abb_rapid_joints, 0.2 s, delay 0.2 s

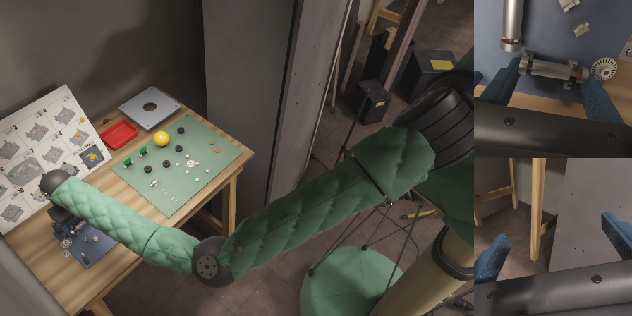R joints -44 21 -20 101 164 -29 -7, 243 -120 693, 80 58 -14, 59 -73 34, 110. L joints 27 49 -12 60 49 -88 -9, 742 809 889, 0 1 -100, -10 99 1, 72. Torso joints 891. Base. Camera -17 894 1983, 44 -45 -78, -69 -72 3
T_ROB_R: MoveAbsJ [-44.0,20.6,-19.7,101.2,163.9,-29.4,-7.0], vmax, fine, tool0;
T_ROB_R: g_MoveTo 110.0;
T_ROB_L: MoveAbsJ [27.0,49.4,-12.1,60.3,48.5,-88.1,-9.2], vmax, fine, tool0;
T_ROB_L: g_MoveTo 71.7;
Set_torso [891.5];
Set_base [0.0,0.0,0.0];

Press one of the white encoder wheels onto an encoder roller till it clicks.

T_ROB_R: MoveAbsJ [-44.0,20.6,-19.7,101.2,163.9,-29.3,-7.0], vmax, fine, tool0;
T_ROB_L: MoveAbsJ [27.1,49.3,-12.1,59.9,48.5,-88.0,-9.4], vmax, fine, tool0;
T_ROB_L: g_MoveTo 86.7;
